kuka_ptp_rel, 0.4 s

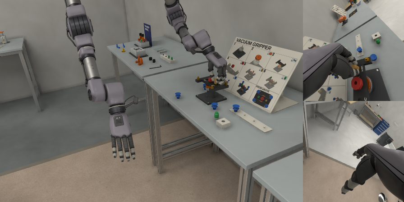R joints 43 -5 10 164 17 -164, 615 -96 43, 0 0 -100, 100 0 0, 96, tips 15 -12 123, 26 105 124, 5 106 125, -16 106 122, -40 102 103. L joints -28 21 106 -8 -48 46, 323 414 126, 0 0 -100, -89 -46 0, 14, tips 15 -32 125, 22 -60 126, 5 -60 126, -11 -40 66, -27 -37 60. Torso joints 715. Base. Camera 1408 -143 640, -87 17 -46, 23 97 -8

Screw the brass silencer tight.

R: PTP_REL {A1 0.06, A2 0.04, A3 -0.07, A4 0.05, A5 -0.03, A6 -0.06}
L: PTP_REL {A1 -2.16, A2 15.02, A3 0.78, A4 40.69, A5 9.89, A6 -47.61}
L: GRIP(0.0)
L: SET_thumb({thumb_x 2.2, thumb_y -20.0, thumb_z -8.6})
L: SET_index({index_x -0.4, index_y 10.4, index_z -4.6})
L: SET_middle({middle_x 0.0, middle_y 6.0, middle_z -5.0})
L: SET_ring({ring_x 0.2, ring_y 0.0, ring_z -1.9})
L: SET_little({little_x 0.3, little_y -0.1, little_z -1.4})
